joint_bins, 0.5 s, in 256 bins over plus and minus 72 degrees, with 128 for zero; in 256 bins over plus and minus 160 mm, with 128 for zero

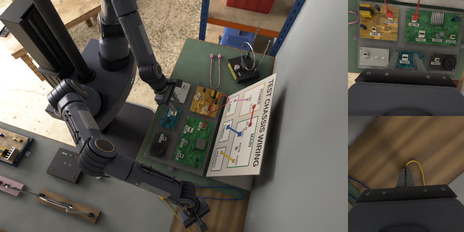R joints 30 63 21 57 -67 43 -127, 676 -461 13, 35 -28 -89, -62 -78 0, 2. L joints -53 44 -17 111 135 -27 78, 437 -32 113, 41 0 -91, 0 -100 0, 40. Torso joints 515. Base. Camera 615 -510 1029, -16 41 -90, 95 31 -3

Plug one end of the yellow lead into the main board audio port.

127 111 129 145 131 132 133 1 128 128 128 128 128 128 128 92 128 128 128 128
